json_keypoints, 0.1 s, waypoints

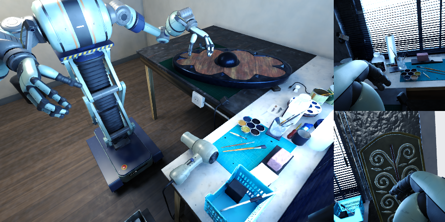R 584 -169 1195, 42 61 -68, 88 -45 14, 96, tips 15 -12 123, 21 106 124, 4 106 125, -13 107 122. L 462 446 1079, 32 -32 -89, -90 -39 -18, 90, tips 15 5 124, 23 -99 125, 7 -99 126, -10 -41 66. Camera 1013 -170 1454, -59 42 -69, 61 79 -3
{"right": {"points": [534.0, -241.7, 1276.3, 532.8, -142.6, 1187.3, 635.1, -195.0, 1203.1], "thumb": [14.9, -12.0, 123.1], "index": [21.1, 105.6, 124.2], "middle": [3.9, 106.3, 125.3], "ring": [-12.5, 106.7, 121.6]}, "left": {"points": [423.7, 484.2, 1186.5, 412.7, 424.6, 1069.4, 511.6, 467.3, 1089.6], "thumb": [14.9, 5.3, 124.1], "index": [23.3, -99.4, 125.4], "middle": [6.5, -99.4, 125.5], "ring": [-10.3, -40.5, 66.4]}}

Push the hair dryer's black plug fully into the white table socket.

{"right": {"points": [534.3, -242.1, 1276.9, 533.1, -142.9, 1187.9, 635.4, -195.3, 1203.8]}, "left": {"points": [475.5, 460.0, 1163.5, 451.9, 433.9, 1036.3, 557.2, 454.1, 1060.0], "thumb": [15.0, 5.4, 124.1], "index": [23.2, -99.3, 125.4], "middle": [6.1, -98.9, 126.3], "ring": [-10.3, -40.8, 65.1]}}
